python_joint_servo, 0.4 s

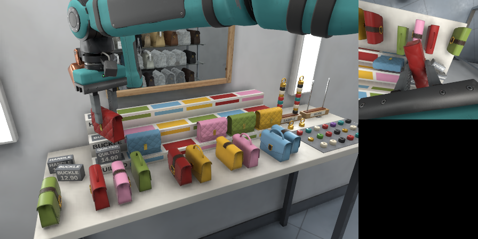R joints -25 7 90 1 84 3, 663 285 204, -1 1 -100, -37 93 1, 30. Base. Camera 77 345 436, 84 -37 -40, -41 -91 -1
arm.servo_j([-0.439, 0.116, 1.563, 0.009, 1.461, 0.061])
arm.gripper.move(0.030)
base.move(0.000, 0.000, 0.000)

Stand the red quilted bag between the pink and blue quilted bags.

arm.servo_j([-0.248, 0.109, 1.559, 0.000, 1.476, -0.653])
arm.gripper.move(0.020)
